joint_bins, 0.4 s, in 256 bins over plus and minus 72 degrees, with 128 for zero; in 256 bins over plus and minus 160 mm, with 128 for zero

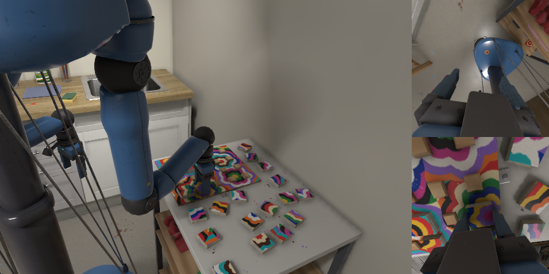R joints 0 -5 111 0 -106 30, 403 -215 876, 1 0 -100, -49 -87 0, 53. L joints 7 -49 143 0 -94 -7, 147 224 906, 0 0 -100, 0 -100 0, 94. Torso joints 746. Base. Camera -293 -671 1571, 73 47 -49, 56 -83 5

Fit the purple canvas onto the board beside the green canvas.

128 128 128 128 128 128 184 128 128 128 128 128 128 255 128 128 128 128
